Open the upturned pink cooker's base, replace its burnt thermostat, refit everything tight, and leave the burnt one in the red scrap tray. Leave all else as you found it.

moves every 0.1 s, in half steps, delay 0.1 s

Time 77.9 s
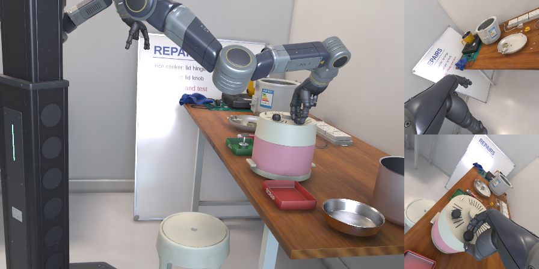C517 R581569532500600499496501600027t515526624i524568626m506569625r490543556l478542551e521531475 L435535656500600500444500417096t515512623i523394624m506394625r490460566l479461560e355528630

R494496503500608500500r500498506l500499504
R494496503500604500500t500498501r500499504l500499503
R496498503500604500500r500499506l501498505
R498498500500604498500i499500500r500499505l501498503
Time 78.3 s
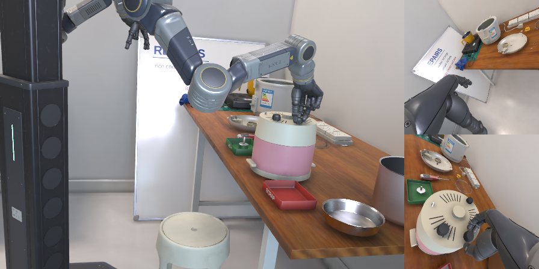C517 R581569532499600499569501572031t514524624i524570626m506570625r490541561l478541555e507543469 L434535656500600500444500417096t515512623i523394624m506394625r490460566l479461560e355528630

R498498500500606498500l500500502e501524534
R496500503500608500500l500500502
R498500500498610500500r500500501
R500502500498610500500e549492569
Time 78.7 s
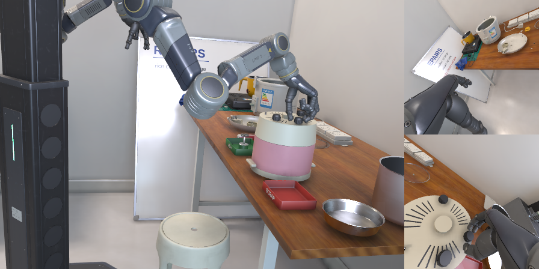C517 R581569532500600501600500501032t514524625i523570626m506570625r490540565l478540559e506549475 L434535656500600500444500417096t515512623i523394624m506394625r490460566l479461560e355528630

R500504500498594500500
R498504498498572500500
R496504499498542502500
R498500498498516502500
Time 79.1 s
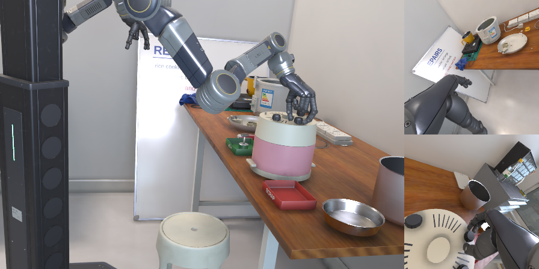C517 R581570533500600501581500442032t514524625i523570626m506570625r490540566l479539559e514548489 L435536657500600500444500417096t515512623i523394624m506394625r490460566l479461560e355528630

hold
hold
Rt501504500i500497500m500498500
Rt501506500i500494500m500495500
Rt500506500
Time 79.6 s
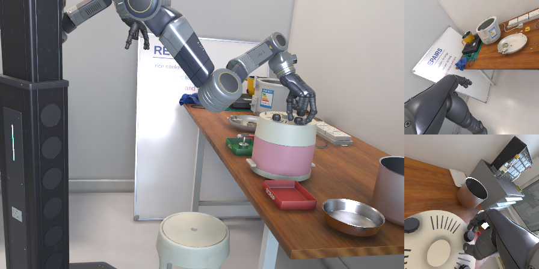C517 R581570532499600500579501439030t515524625i523569626m506570625r490540566l479539559e515547491 L434535656500600500444500417096t515512623i523394624m506394625r490460566l479461560e355528630

Rt500504500i500495500m500495500
Rt500503499i500498499m500499499
Rt501508498i500496499m500498499r500501498l500500499
Rt501513496i499494498m500496498r500500497l501500497
Rt501513496i499493498m500495498
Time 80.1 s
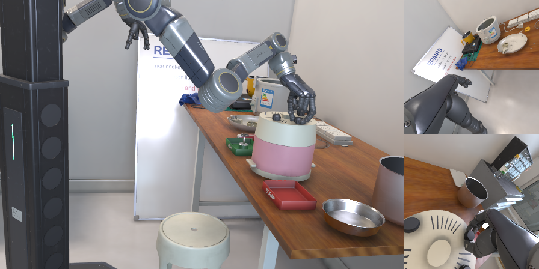C517 R581570532499600500579501439020t515530624i524565625m506565625r490540565l478539559e515547491 L434535657500600500444500417096t515512623i523394624m506394625r490460566l479461560e355528630

Rt501514496i499492498m500493498r500500497l501501497
R498498498500482498500r500500497
R498498498500458498500t501514496i499492498r500500497l500500498e483504466
R498498498502428500500r500500497l500500498
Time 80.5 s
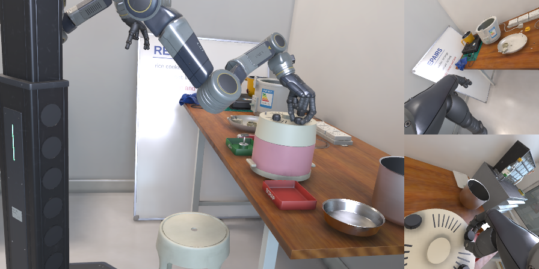C517 R581570533500600499585500447019t515531624i524564625m506565625r491540561l479540555e514548489 L434536657500600500444500417096t515512623i523394624m506394625r490460566l479461560e355528630

R497498496502404502500t501515496l500500498
R497498496500394500500t501516495i499492497m500493497r499501497l500501498e459500433
R498498498500392500500t501518494i498490497m500492497l500501498
R498498498502392500500
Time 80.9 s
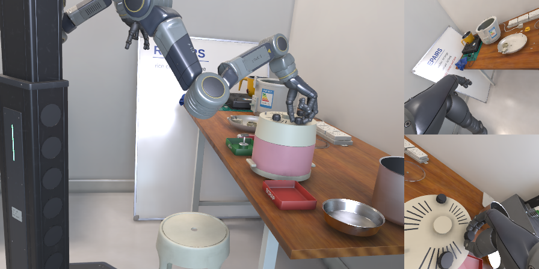C517 R581570532499600499599501515019t516531624i524564625m506565625r490541558l479541553e506549476 L434535656500600500444500417096t515512623i523394624m506394625r490460566l479461560e355528630

R498498498502394500500r500501499l500501499
R498498498502396500500
R500498498502396502500
R500498498502394502500r500502499e556448508
